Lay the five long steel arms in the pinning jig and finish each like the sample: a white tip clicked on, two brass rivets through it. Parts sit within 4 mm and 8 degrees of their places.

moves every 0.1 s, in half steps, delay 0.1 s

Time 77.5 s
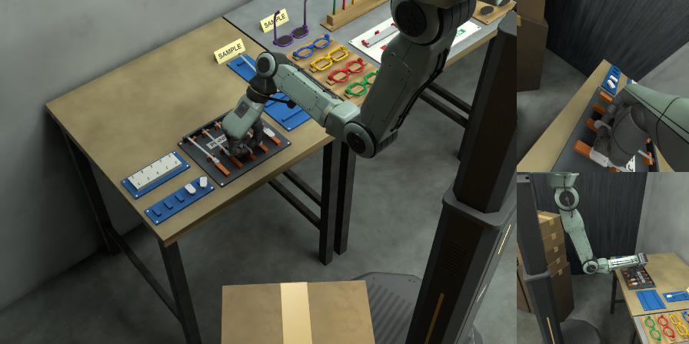C550 R474831550503600502419503441000t522542628i525563630m509554576r487551567e551771507

R490504512
R490504514t500504499i501495497
Rt499502499i500498499
R496502504t500500499i500501500
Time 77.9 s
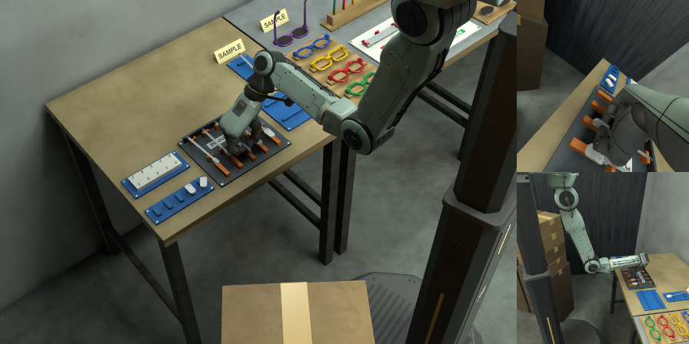C550 R473831552502600502420503440000t524542628i525563630m509554576r487551567e549770509

Rt500499499
Rt500499500i500501500
Rt500499500i500501500
Rt500497500i500503500
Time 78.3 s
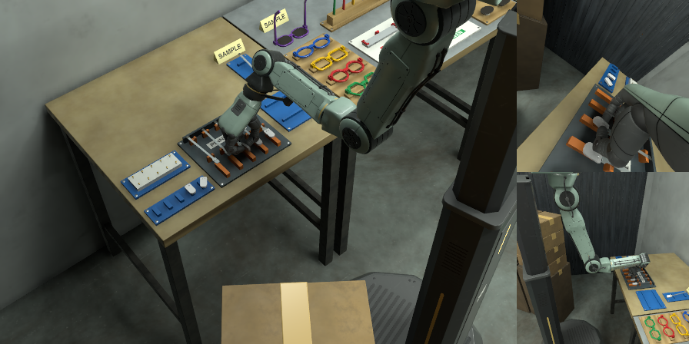C550 R472831552502600502420503440000t523541627i525564630m509554576r487551567e549770509

Rt500492501i499510500m500499504r500499503
Rt499494501m500499507r500498507
Rt499498501i499507500m500500507r500497508
Rm499500507r500498507
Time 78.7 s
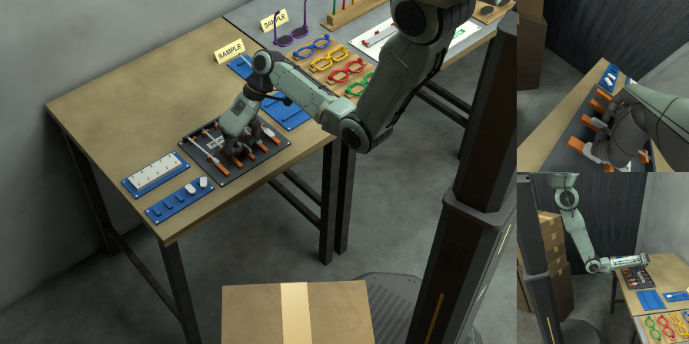C550 R472831552502600502420503440007t523536628i525570630m509553578r487550569e549770509

Rt500503500m499500507r500500505
hold
Rt500502500r500500502
Rm500500501
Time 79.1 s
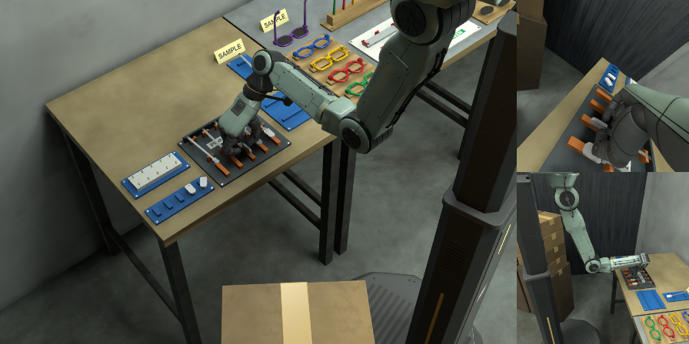C550 R472831552502600502420503440008t523537629i524575630m508553588r487549578e549770509

R500498500
R500488500m500500501
R496476496
R484474485
R471478471
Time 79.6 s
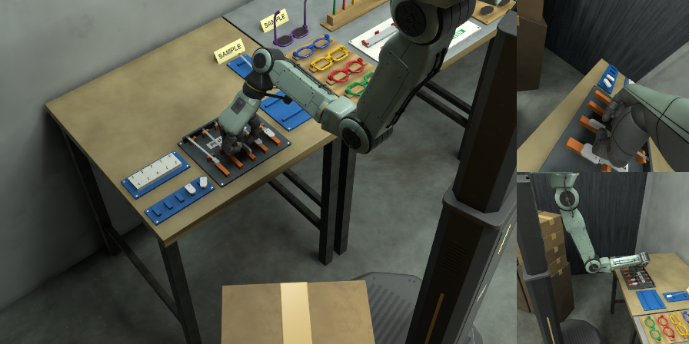C550 R472828552502600502420503440007t522538629i524575630m508553589r487548579e549770509

R452486452
R438496438
R430500432500502502500
R430500432
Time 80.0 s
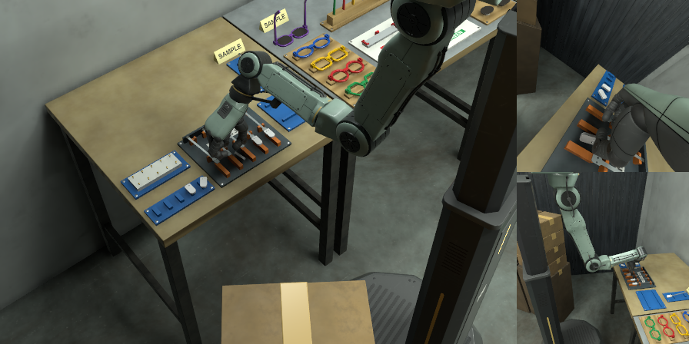C550 R462825542503600502420504440007t522538629i524575630m508553590r487548579e546770506

R430500432498502502500
R430500434
R432500436
R440502440498500504500
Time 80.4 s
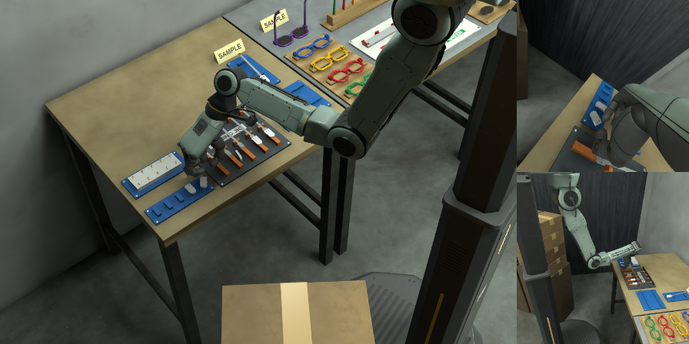C550 R447825527503600502419503442007t522538629i524575630m508553590r487548579e540769504

R457504459
R477508477
R490506490
hold
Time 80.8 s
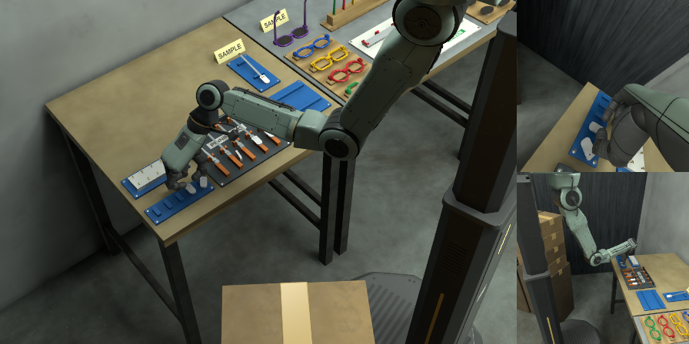C550 R437827517502600501419502441007t522538629i524575630m508553590r487548579e536768502

hold
hold
R508500508
R519498519
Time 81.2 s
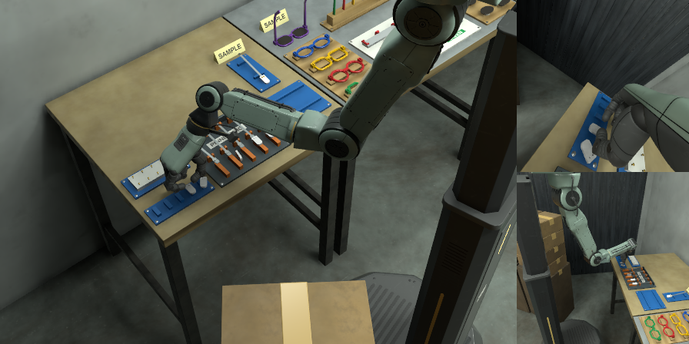C550 R437827517501600501419501441007t522538629i524575630m508553590r487548579e536768502

R537498535
R550496548t500501500i500499500
R562496558t500504500i500496500
R566498562500502500500t500501499i500498499m500500499
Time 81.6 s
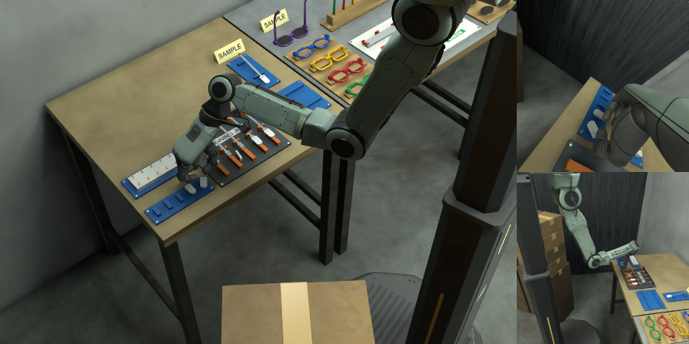C550 R446826526501600501419501442007t523538629i524575630m508553590r487548579e540769503

R568502564498512504500t499500500i500499500m501500500
R568504564496520508500t500502500i500498500m500500501
R566506560496522508500t500501500i500498500m500499500
R558506554496520508500t500500501i500499500m499500500
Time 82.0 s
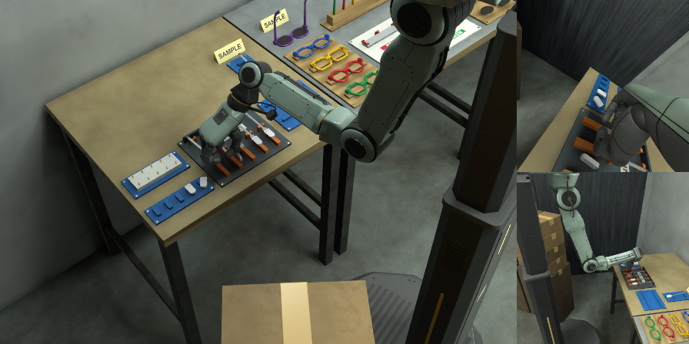C550 R461826540496600498413496450003t522540629i524572630m508552590r487548579e549771503

R541506539496516506500t500499500
R525504523498510502500t500502499i500498499m500500499r500500499
R510502510t500501500i500499501m501500500r500500501
Rt500502500i500499500r500500501
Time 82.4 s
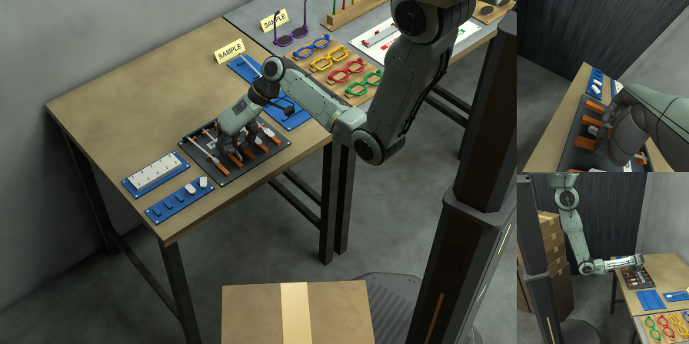C550 R468827547492600496409491459001t522541628i524571630m508552589r487548579e555773502

R500500500t500504499i500497499m500500498r500501498
Rt500501500i500501500m500500501r500501500
R500502500i500501500
R500510500500498502500r500499502
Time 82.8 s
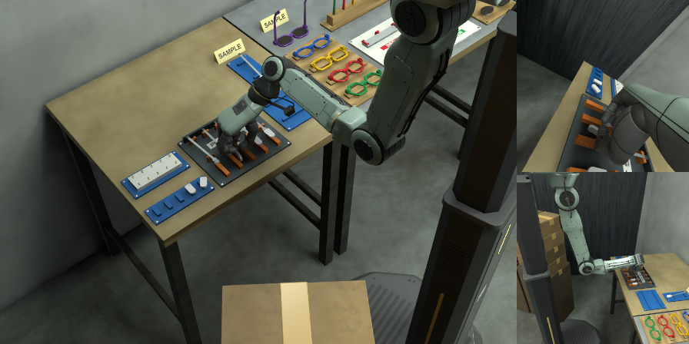C550 R468827547492600497409491459000t522544628i524569630m508552588r487549578e555773502

R500516500498496504500
R500518500
R500516500
R500510498
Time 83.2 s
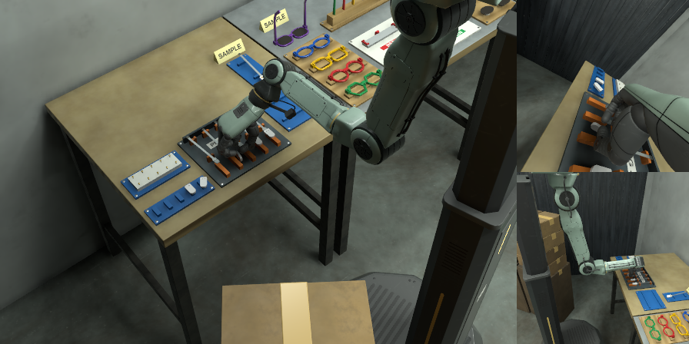C550 R468831547490599495410489458000t522543629i524571630m508552590r487548580e555772502

hold
Rt500501500i500499500
Rt500505501i500496501
hold
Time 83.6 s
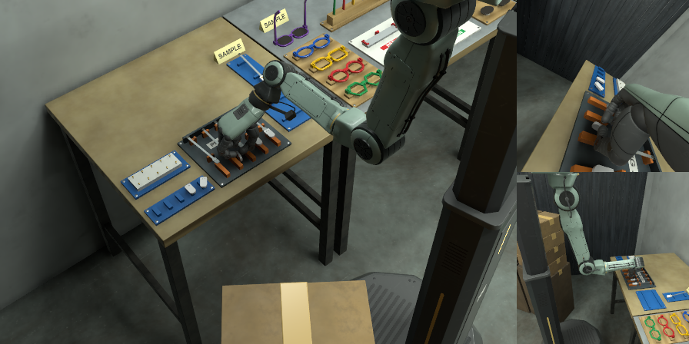C550 R468831547491599496410490458000t522543628i524570630m508552590r487548580e555772502

Ri501495500
Rt500504500i501495500
Rt500501499i500498499m500500499r500500499
Rt501504497i500497498m500500497r500500497
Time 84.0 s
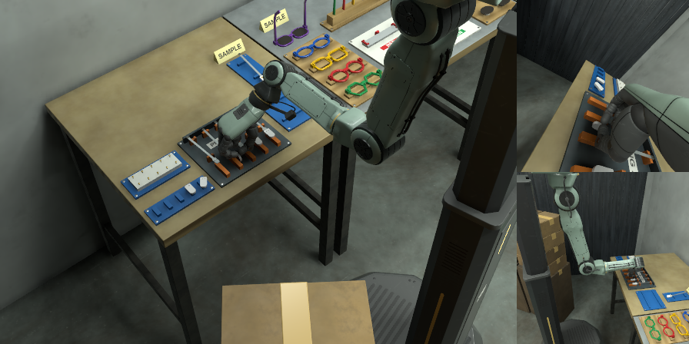C550 R468831547490599496410489458000t522547630i525567631m508552590r487548580e555772502

Rt501504496m500499496r500500496
R500500500t501506497i501495498m500500496r500500496
R500494500m500500496r500500496
R500486500t501505498m500500496r500500497
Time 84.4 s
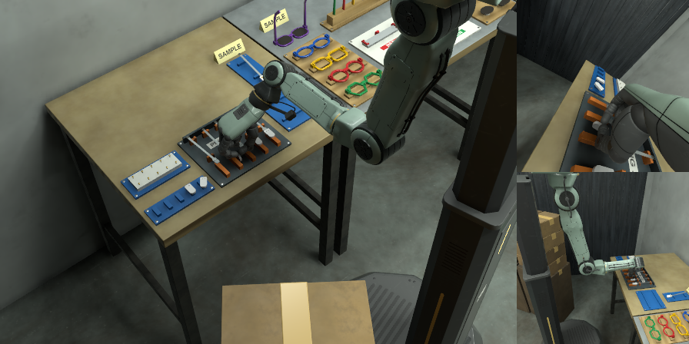C550 R469831547490599495410489458000t522546629i525567631m508552585r487548576e555772502

R500480500m500500496r500500497
R500476500m500500496r500501497
R500478500
R500482500t501505497m500500496r500501497
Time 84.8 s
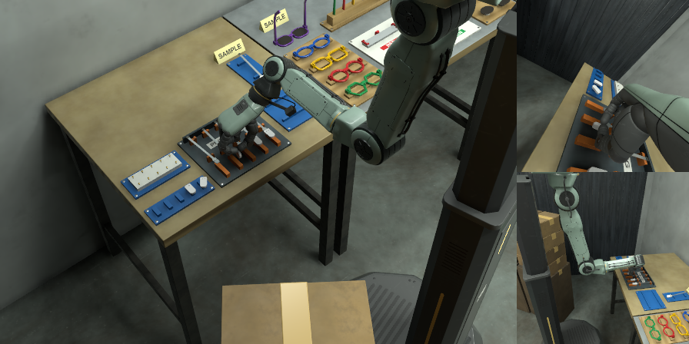C550 R469827547490599496410489458000t522547629i525566631m508552580r487549572e555773502

R500490500
Rm500501497r500501497
hold
hold
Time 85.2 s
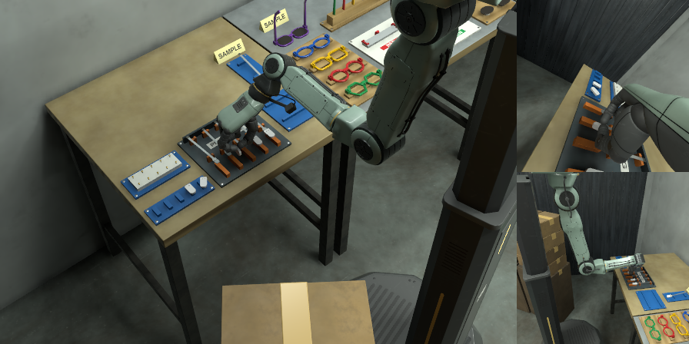C550 R469825547490599496410489458000t522547629i525566631m508553576r487550568e555773502

R488500496498498504500m500501499r499502499
R472500489496496506500
R449500480490494512500
R429500474485490516500
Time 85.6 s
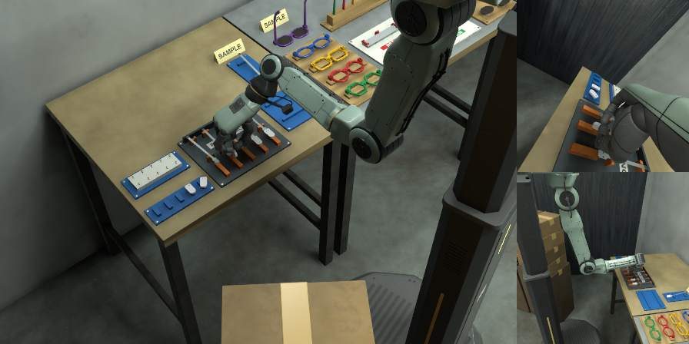C550 R464825545487599493411485456000t522547629i525566631m508554575r486552567e554772503

R421502469485488518500
R417502467485488522500
R419502467483490521500
R423504467485490520500
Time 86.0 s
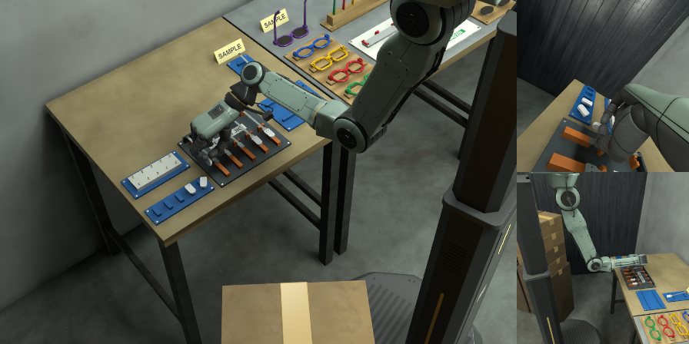C550 R446825538475595480419468451000t522547629i525566631m508554575r486552567e545769509

R437512472490494514500
R455522476494496508500
R469526479
R477528483
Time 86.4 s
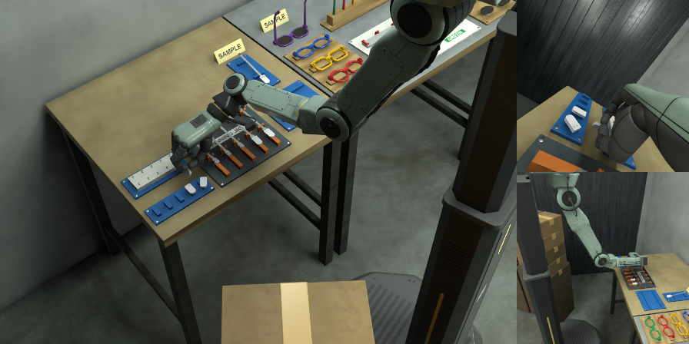C550 R434828532469591472424459450000t522547629i525566631m508554575r486552567e536765514

R488524490
R496516496t501504499i501496498
R500508500t500501499i500499499
R500502500t500499500i500501500
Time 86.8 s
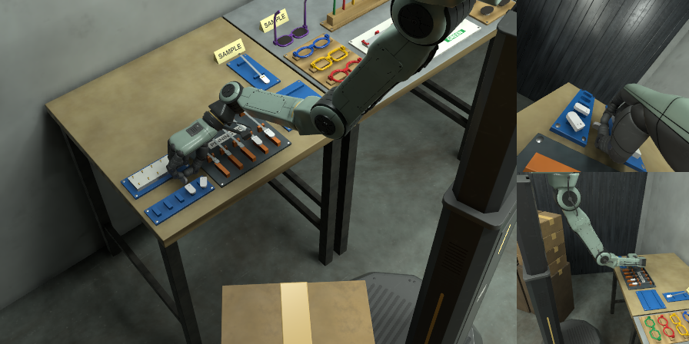C550 R431833529469591472424458450000t522547629i525567631m508554575r486552567e532764515

hold
Rt500498500i500501500
Rt500496500i499503500m500499505r500498504
Rt500496500i499504500m500498508r500499506
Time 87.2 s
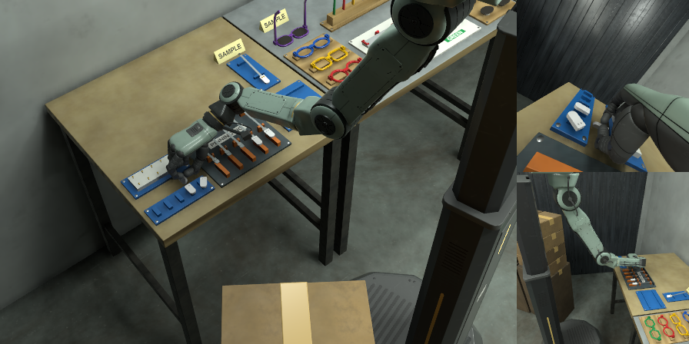C550 R431833529469591472424458450000t522546629i525567631m508554575r486552567e532764515

Rm500498509r500499506
Rm499500507r501499507
Rm499501506
Rt500499500i500500499m500500503r500498505
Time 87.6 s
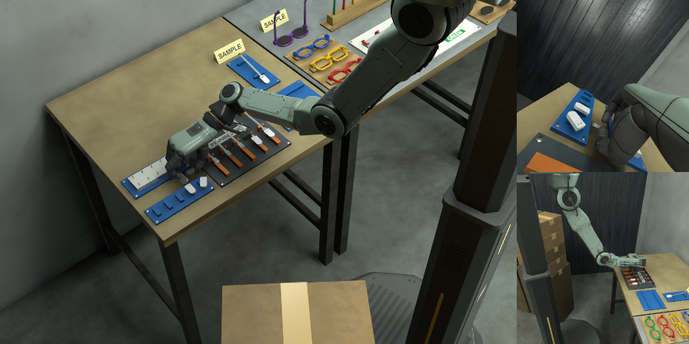C550 R431833529469591472424458450000t522542629i524571631m508552585r486550574e532764515

R504498504t500496500i499504499m500500503r500499503
R508496506502500498500
R506494504508500490500
R500494498517498483500i500501500
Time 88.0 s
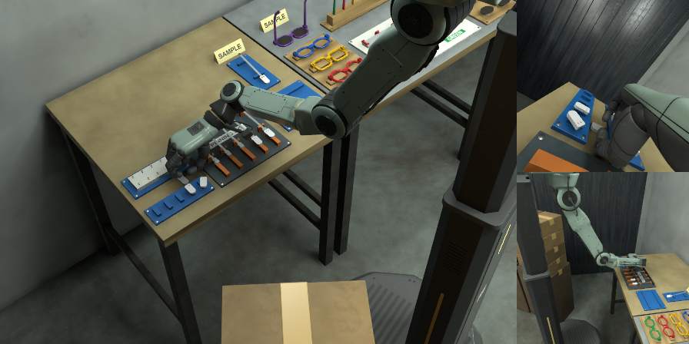C550 R432833530470592473423460450006t522539629i524575630m508552589r487548580e533764515

R496494496521496477500
R496496496523498475500
R496494498523498475500
R498494498521498477500
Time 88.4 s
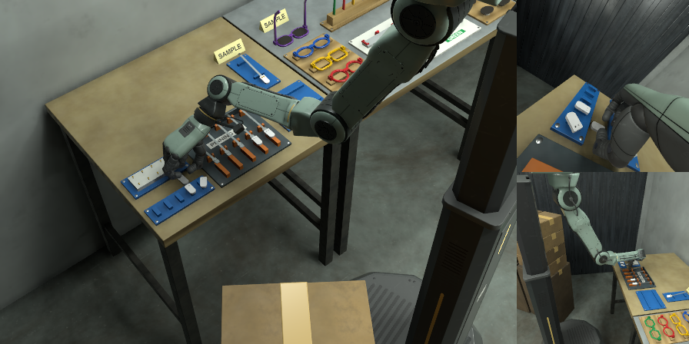C550 R432832530487598488419482444007t522538629i524575631m508552590r487548580e532764512

R496494498519498481500
R498496498515498484500
R498498500508498490500
R500500500
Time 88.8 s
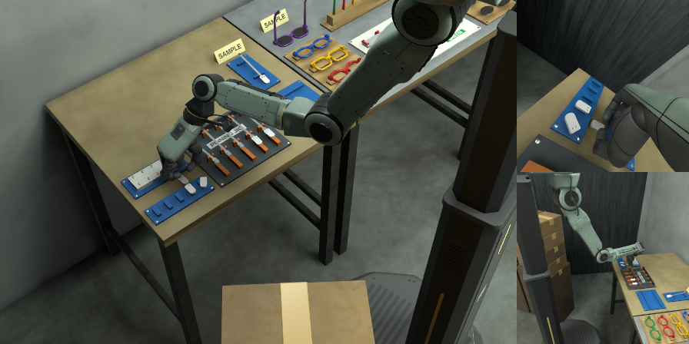C550 R432831531501600500419501442007t522538629i524575631m508552590r487548580e528763510

hold
hold
R498506498500498502500
R494512494500494502500
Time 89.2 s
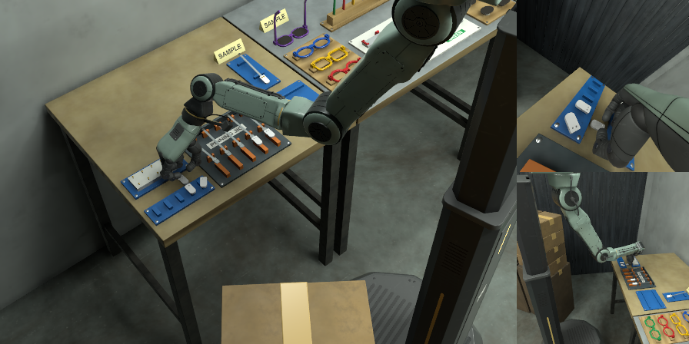C550 R432831531501600501419502441007t522538629i524575631m508552590r487548580e527763510

R492516492498490502500
R490518494498490502500
R494518498
R498514500
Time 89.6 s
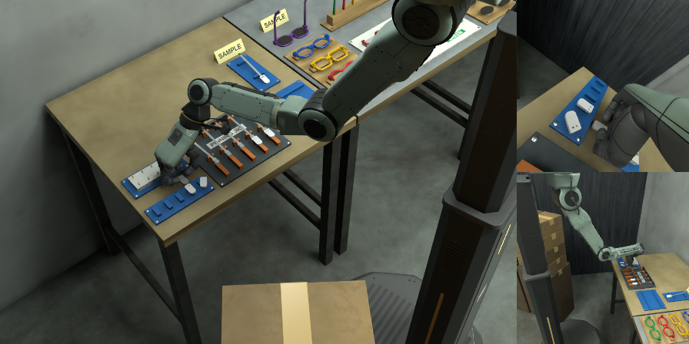C550 R430835529500600500423500436007t522538629i524575631m508552590r487548580e525762511

R500506500
hold
Rt500502500i500498500
Rt500504500i500495500
Rt500502499i500498499m500500499r500500499
